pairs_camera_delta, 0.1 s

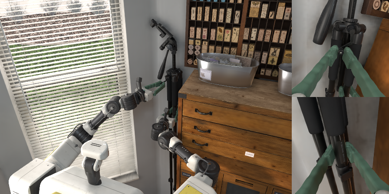R 180 84 1664, 47 -43 77, 88 17 -44, 20. L 90 -72 1565, 72 -39 57, 69 34 -63, 11. Camera 2240, -4 -85 -52

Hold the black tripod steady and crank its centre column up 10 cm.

R: position x=-2 y=+0 z=+0 rotation rx=+0.1 ry=-0.3 rz=+0.0 grip=-20 | L: position x=+20 y=+11 z=-20 rotation rx=+0.3 ry=+0.2 rz=+0.3 grip=-2
